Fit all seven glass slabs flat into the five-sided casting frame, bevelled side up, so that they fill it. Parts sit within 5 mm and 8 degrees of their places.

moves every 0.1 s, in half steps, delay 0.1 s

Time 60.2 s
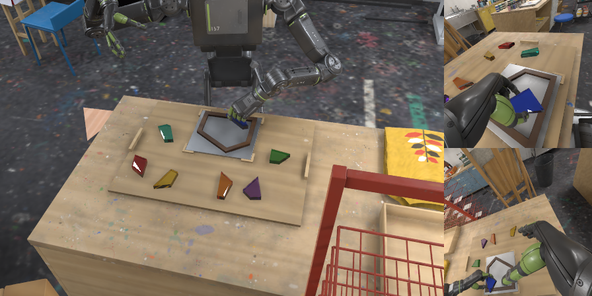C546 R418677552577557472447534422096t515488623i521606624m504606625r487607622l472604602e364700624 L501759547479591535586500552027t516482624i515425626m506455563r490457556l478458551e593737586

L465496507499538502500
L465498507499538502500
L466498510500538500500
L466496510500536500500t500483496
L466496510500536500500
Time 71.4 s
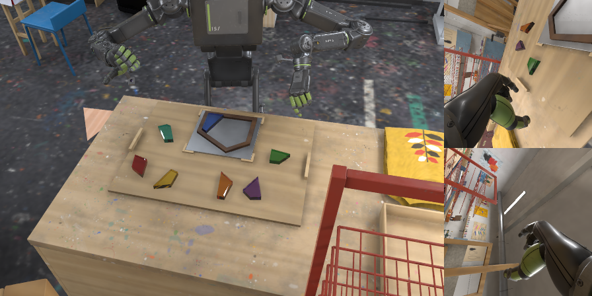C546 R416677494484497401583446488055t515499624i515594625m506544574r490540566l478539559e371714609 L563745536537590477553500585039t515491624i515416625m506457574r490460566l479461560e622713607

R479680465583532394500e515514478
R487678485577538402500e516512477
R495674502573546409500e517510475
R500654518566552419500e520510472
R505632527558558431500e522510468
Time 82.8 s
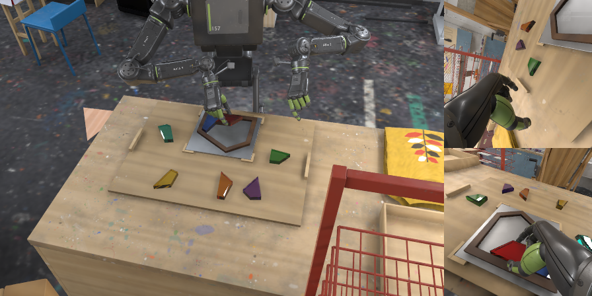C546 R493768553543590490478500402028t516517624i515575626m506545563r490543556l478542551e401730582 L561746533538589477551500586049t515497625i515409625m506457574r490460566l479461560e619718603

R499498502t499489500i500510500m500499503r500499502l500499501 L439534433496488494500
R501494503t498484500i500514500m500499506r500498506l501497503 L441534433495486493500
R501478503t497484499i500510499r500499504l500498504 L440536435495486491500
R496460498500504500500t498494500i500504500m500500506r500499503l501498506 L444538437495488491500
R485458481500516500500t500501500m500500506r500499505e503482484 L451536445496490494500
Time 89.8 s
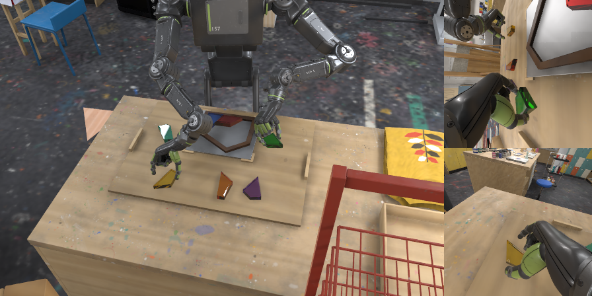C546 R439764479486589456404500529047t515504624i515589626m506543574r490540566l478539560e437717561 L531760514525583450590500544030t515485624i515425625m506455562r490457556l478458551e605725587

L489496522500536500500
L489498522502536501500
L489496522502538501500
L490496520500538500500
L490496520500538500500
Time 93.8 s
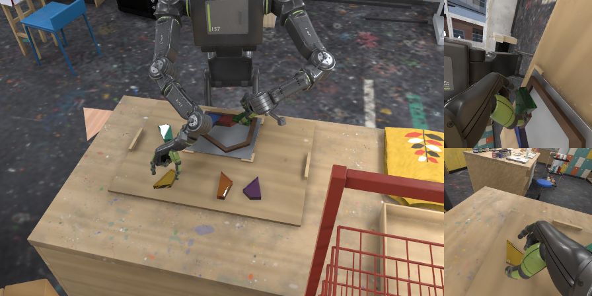C546 R439764479487589456404500529047t515504624i515589626m506543574r490540566l478539560e437717561 L509762548447583520465500406030t515485624i515425625m506455562r490457556l478458551e579717564

L500514504
L499516502
L499516502
L501514503
L502508505
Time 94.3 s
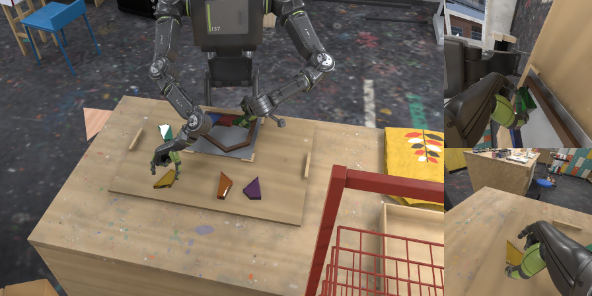C546 R439764479487589456404500529047t515504624i515589626m506543574r490540566l478539560e437717561 L509766549448583519466500406030t515485624i515425625m506455562r490457556l478458551e579719564

L502504505
L504504506
L504502506
hold
L500498504
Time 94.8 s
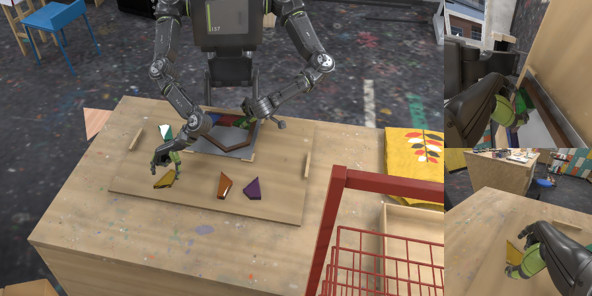C546 R439764479487589456404500529047t515504624i515589626m506543574r490540566l478539560e437717561 L510769550448583519466500406030t515485624i515425625m506455562r490457556l478458551e579720565

hold
hold
hold
R500510504t500505500i500497499
R500522504
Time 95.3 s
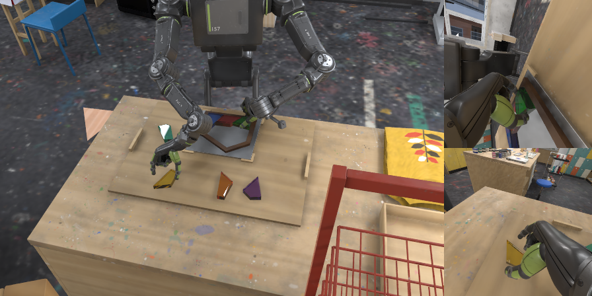C546 R439764479487589456404500529047t515504624i515589626m506543574r490540566l478539560e437717561 L510769550448583519466500406030t515485624i515425625m506455562r490457556l478458551e580720565

R500528504500502500500t500505500i500496500
R499524502t500505500i500494500
R498518504t500504500i500494500
R500510504t500504500i500495500
Rt500503500i500495500
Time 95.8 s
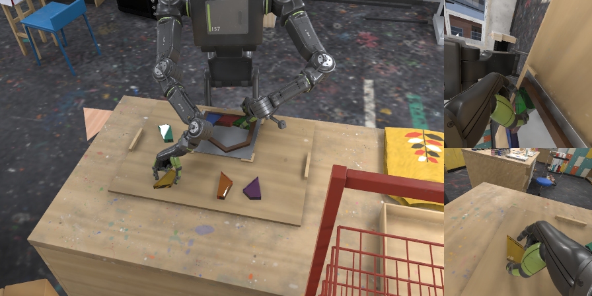C546 R439770479486589457405500530036t515511624i515582625m506543574r490540566l478539560e440719562 L510769550448583519466500406030t515485624i515425625m506455562r490457556l478458551e579720565

Rt500503500i500495500
Rt500503500i500495500
Rt500504500i500495500
Rt500504500i500495500
Rt500504500i500499500
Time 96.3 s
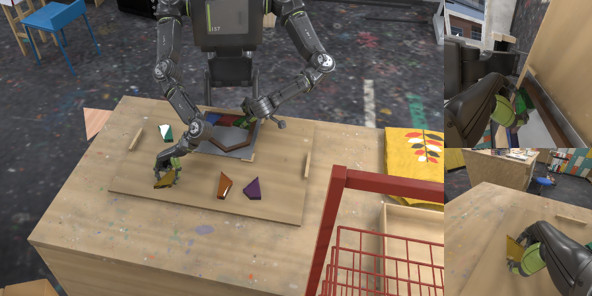C546 R439771479486589457405500530028t515516624i515575625m506543574r490540566l478539560e441719562 L510769550448583519466500406030t515485624i515425625m506455562r490457556l478458551e579720565

Rt500502500i500498500
Rt501508499i501491499m500500498r500500498l501500498
R498498504t501514498i502484497m500500497r500500497
Rt501517497i502483496m500500497l501501497
Rt502519497i502482496m500500497r500500497
Rm500500497r500500497l501500497
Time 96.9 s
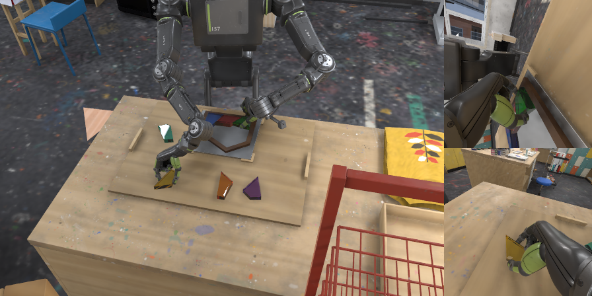C546 R439771479486589457405500530024t515518624i516572625m506543571r490540563l479539557e441719562 L510769550448583519466500406030t515485624i515425625m506455562r490457556l478458551e579720565

Rm500500497l500500498
Rt501518496m500500497r500500497l500500498
Rm500500497l500500498 L499498502t500486498i502513498
R498494504 Lt500495500i501505500
R499486502m500500497r500501497l500501498 L499500502t500501500i500499500
R499468502498496499500 Lt500503500i500497500
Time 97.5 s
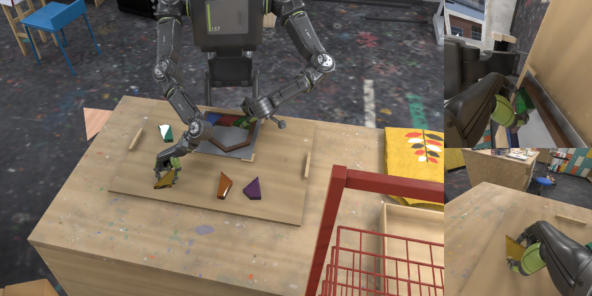C546 R439771479486589457405500530024t515519624i516572626m506543566r490540559l479540554e440719562 L510769550448583519466500406031t515486624i515425625m506455562r490457556l478458551e579720565

R502454505498490499500e462490497 Lt500505500i500495500
R505456513500478500500m500501499r500501499l500501499 L500496504t500507500i500489500m500501505r500500503l501502502
R508464520500468500500 L500492504t500505500i500488500m500502507r500501504l501503504
R512474526501464498500 L499476502t500502500m500501508r500502507l500501504
R517482528501462498500t503517496m500501499r499501499 L499460502500496500500t500499500i500499500m500500506r500501504l500501503
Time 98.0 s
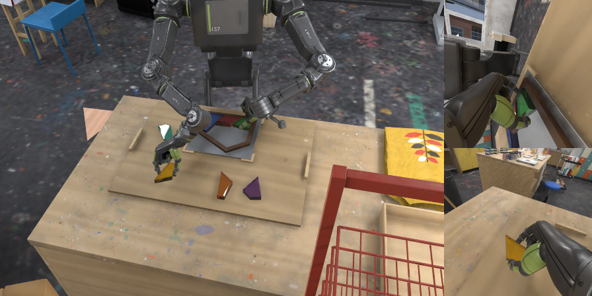C546 R440763480491589455402500519024t514519624i515572626m506544563r490541557l478541552e428719563 L510769550448583519466500406041t515492625i515417625m506455565r490458557l478459552e580720565

R519486529500462500500 L501460503500482500500m500500505r500500504
R519490529500464500500 L502468505498470499500i500502500r500500502l500500502e534488512
R519490529500464500500 L504472506499464497500r500500502e540488515
R520492532500464500500 L503474504501462498500r500500502l500500502
R518496531500464500500 L504476502501462498500
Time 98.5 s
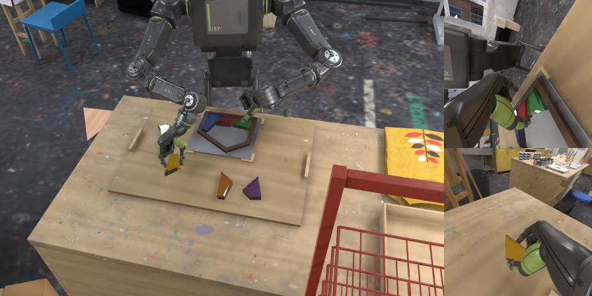C546 R446759488509589455402500481025t515519624i515572626m506545562r490542556l478541551e413722569 L510760550447584508484499401042t515492625i515414625m506456574r490459564l478460557e586717567

R519494529500462500500 L504474502500464500500r500501501l501500502
R519496529500462500500e459494520 L506476501498464499500r500501501
R519496529501464498500 L508478502501464498500l501500501
R519494529501464498500 L509478500501462498500
R518496531500462500500 L509478500501462498500
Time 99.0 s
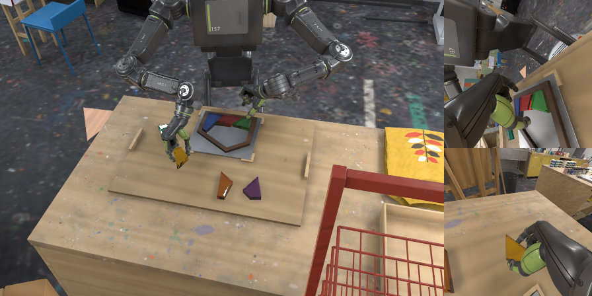C546 R452759496523589461414500449025t515519624i515572626m506545562r490542556l478541551e402722575 L511754549448585490518500402042t515492625i515414625m506456574r490460566l479460559e596715573

R519496529500464500500 L512478499501464498500
R519498529500464500500 L512480497501464498500
R519498529500464500500 L513484495501464498500e532484525
R519498529500462500500 L515484496501462498500e531482524
R520496528500462500500 L515484496501462498500e530484526
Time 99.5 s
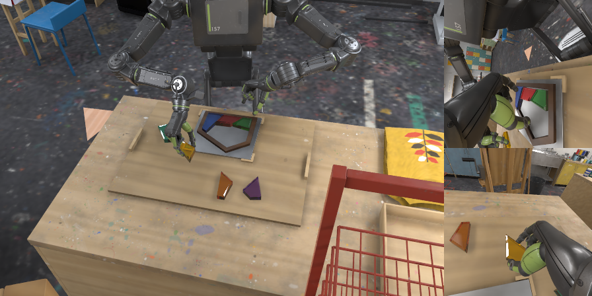C546 R458759504535589471436500423025t515519624i515572626m506545562r490542556l478541551e394721581 L515749547456586474551500414042t515492625i515414625m506456574r490460566l479461559e605712580

R520496528500464500500 L515486496500464500500
R520494528501464498500e479482512 L516488494500464500500
R519498529501464498500e479482512 L517490493501462498500
R520496528498462499500 L517490493503462499500
R520498528500462500500 L517492493503464499500
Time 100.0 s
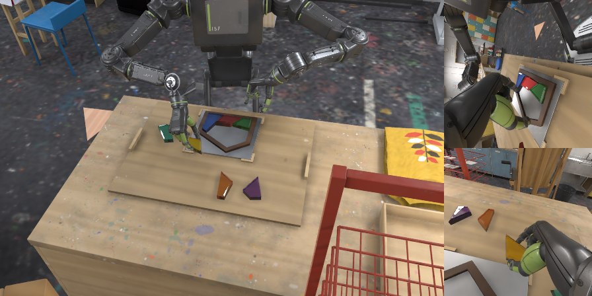C546 R464759511543589485466500406025t515519624i515572626m506545562r490542556l478541551e387717585 L519746545469587462577500437042t515492625i515414625m506456574r490460566l479461559e613708587

R520496528500464500500 L517492493501464498500
R522496528500464500500 L517492493501464498500
R522496528500462500500 L518494491502462501500
R522496528500462500500 L518496491502462501500
R522498528500464500500 L517496493503462499500
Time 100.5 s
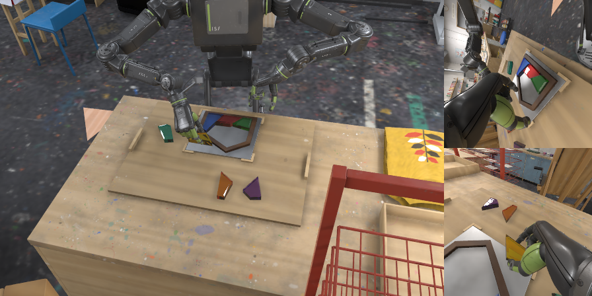C546 R469759518545589498496500400025t515519624i515572626m506545562r490542556l478541551e384714587 L524744542482588456593500463042t515492625i515414625m506456574r490460566l479461559e617705592

R520498528500464500500 L517496493503462499500
R520498528500464500500e500482491 L518496491503462499500
R522498528500464500500e501482489 L518498491502464501500
R522496528501462498500 L518498491500464500500
R522496528501462498500 L517498493500464500500
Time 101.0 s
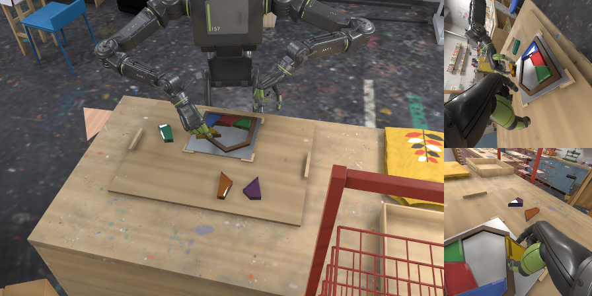C546 R476759527542589515533500406025t515519624i515572626m506545562r490542556l478541551e384710586 L530744539500590455600500500042t515492625i515414625m506456574r490460566l479461559e619704595

R522498528498464499500 L514496494502470501500
R524498529498464499500 L512498495502480501500
R524500529500462500500 L506498496500490500500
R524500529500462500500 L502498501500496500500
R522502528500464500500
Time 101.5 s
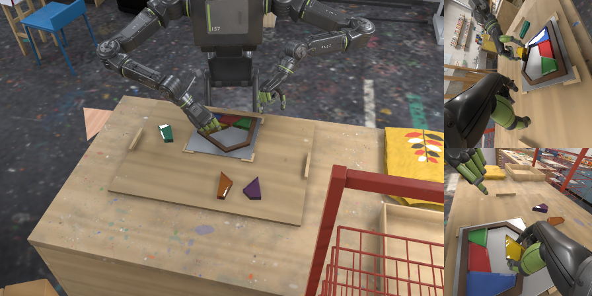C546 R482759534535589529563500422025t515519624i515572626m506545562r490542556l478541551e387710582 L534744537509590457597501523042t515492625i515414625m506456574r490460566l479461559e620705596

R522506528500464500500t501517497i502482495r500501500
R517508524500472500500
R514506518500480500500
R506502510500490500500
R502500505500496500500
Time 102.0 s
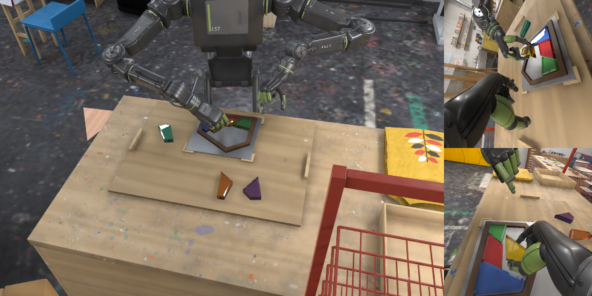C546 R487761541526589537582500443025t515518624i515572625m506545562r490543556l478541551e392713579 L534744537510590458597501523042t515492625i515414625m506456574r490460566l479461559e620705596

hold
hold
R499498502494504504500
R500498500488508505500e495482497
R502498501491508505500
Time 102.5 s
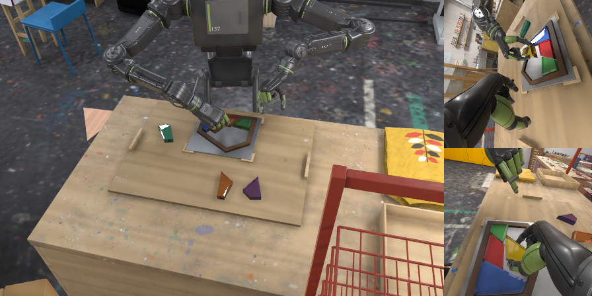C546 R487762541525590536582500443025t515518624i515571625m506545562r490543556l478541551e392713578 L534744537510590458597501523042t515492625i515414625m506456574r490460566l479461559e620705596

R502502501495504502500
R501514503497502501500
R499522502
R499524502
R499520502
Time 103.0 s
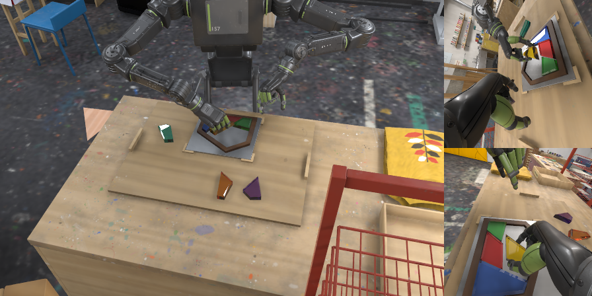C546 R487765541524592531580499440025t515518624i515571625m506545562r490543556l478541551e392712578 L534744537510590458597501523042t515492625i515414625m506456574r490460566l479461559e620705596

R499512502
R499508502
R499504502
hold
R499498502
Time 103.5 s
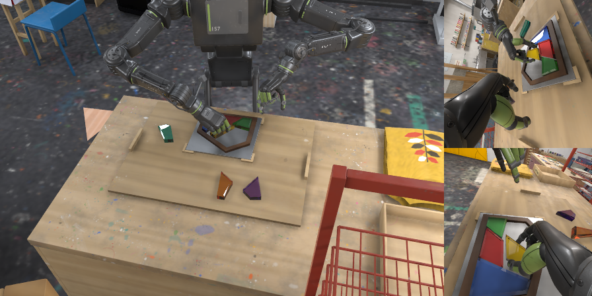C546 R487769541524592531580499440025t515518624i515571625m506545562r490543556l478541551e392714579 L534744537509590458597501523042t515492625i515414625m506456574r490460566l479461559e620705596

hold
hold
Rt501514498i501487497
R499498502501500503500t500505499i500496499
R499496502503500504500t500499500i500501500
R500496500504500506500t500497500i500503500
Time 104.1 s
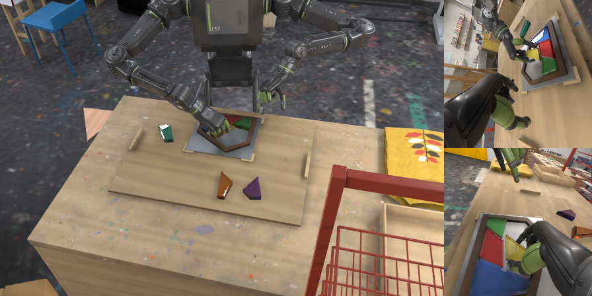C546 R487769541523592531580500440026t515518624i515572625m506545562r490543556l478541551e393714578 L534744537509590458597501523042t515492625i515414625m506456574r490460566l479461559e620705596

R503494499511500514500t500495500i500504500
R504490500517500524500
R502490501520500528500t500499500i500503500m500499502r500499502l500500501
R498490504520500528500i500502500m500499507
R489492508511500519500i500502500m500499508r500498506l501498505
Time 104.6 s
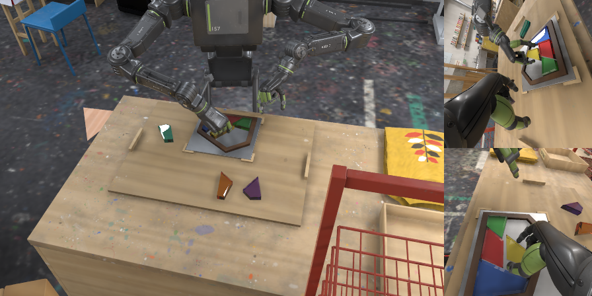C546 R487768541509590542579519441033t514513624i515577625m506545563r490543556l478541552e399710572 L534744537510590458597501523042t515492625i515414625m506456574r490460566l479461559e620705596

R484496514m500499507r500499504l501499503
R480500517502500501500m500500504
R482498514m500500502r500500502l500500502
R488498510r500500502
R492498507r500500502
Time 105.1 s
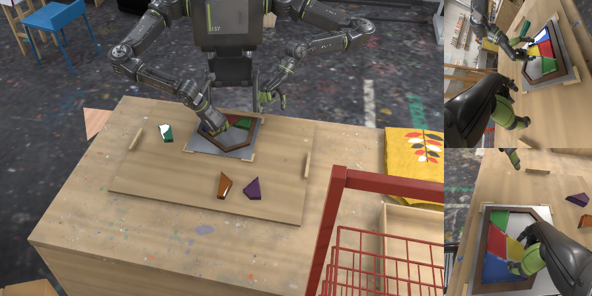C546 R484767543502588547576529442032t515514624i515579625m506544572r490541561l478540555e399708571 L534744537509590458597501523042t515492625i515414625m506456574r490460566l479461559e620705596

Rr500500502l500500501
hold
hold
Rt500491500i500509500m500500501l501500501
R499494502m500500502r500499501
R499478502
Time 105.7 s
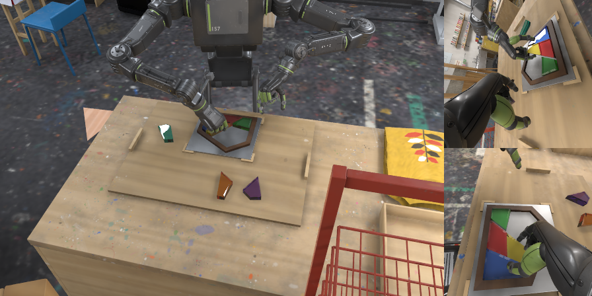C546 R483767544502588548577529443035t515513624i515581625m506544572r490541565l478540558e398708572 L534744537509590458597501523042t515492625i515414625m506456574r490460566l479461559e620705596

R496462503497496501500r500500501l500499501
R483462503490488502500
R468472502482478505500e481474506
R459484502478474505500e477476511
R457490501476472504500
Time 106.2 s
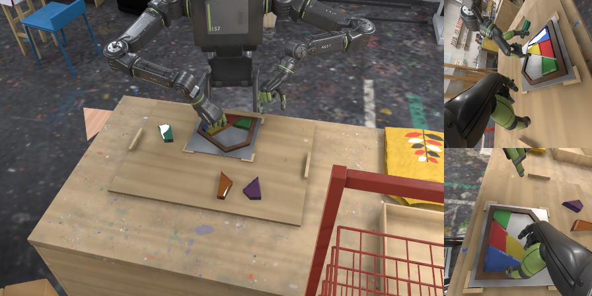C546 R479760544497591541581527447046t515505624i515588625m506544574r490540566l478539559e395704573 L534744537509590458597501523042t515492625i515414625m506456574r490460566l479461559e620705596

R454494502476472504500
R454494502477472502500
R454496502478472500500
R454498502478472500500
R454498502478474500500
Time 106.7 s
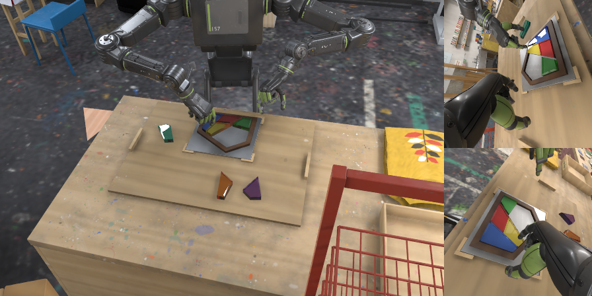C546 R467759543486597518592519465046t515505624i515588625m506544574r490540566l478539559e387701579 L534744537509590458597501523042t515492625i515414625m506456574r490460566l479461559e620705596

R454498502478474500500
R452498503477472498500
R452498503478472496500
R452500503478472494500
R453500501478472494500
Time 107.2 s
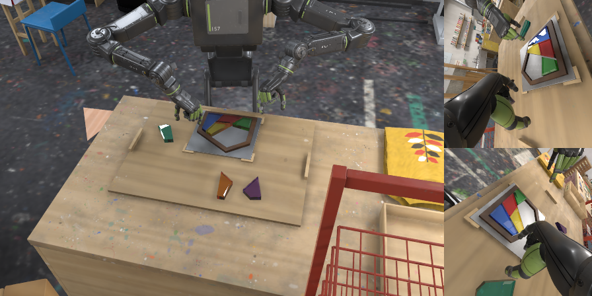C546 R455759543486599493598513486046t515505624i515588625m506544574r490540566l478539559e377700590 L534744537509590458597501523042t515492625i515414625m506456574r490460566l479461559e620705596

R453502501478474494500
R453502501477474493500
R452504503478472491500
R453506501480472490500
R453510500481472489500
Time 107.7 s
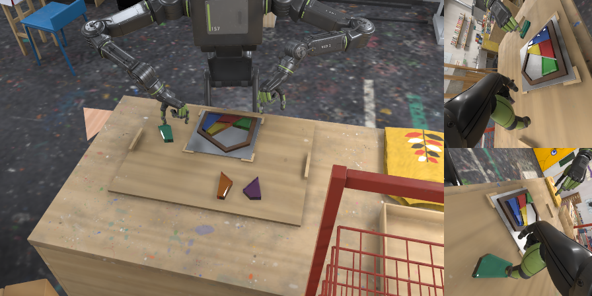C546 R443760542497596471599506509046t515505624i515588625m506544574r490540566l478539559e369699604 L534744537509590458597501523042t515492625i515414625m506456574r490460566l479461559e620705596

R457512501481474489500
R466514501484478492500
R477514502489484495500
R488508501495492497500
hold
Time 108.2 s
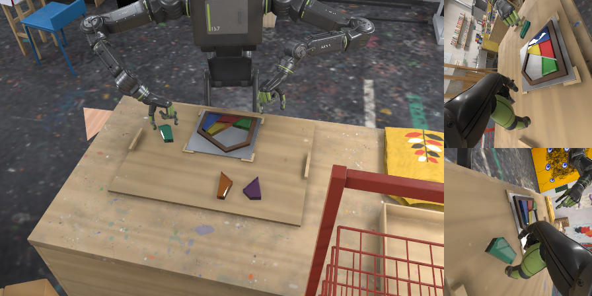C546 R433763542513590458596500529046t515505624i515588625m506544574r490540566l478539559e366700612 L534744537510590458597501523042t515492625i515414625m506456574r490460566l479461559e620705596

hold
hold
hold
R504498502
hold
hold
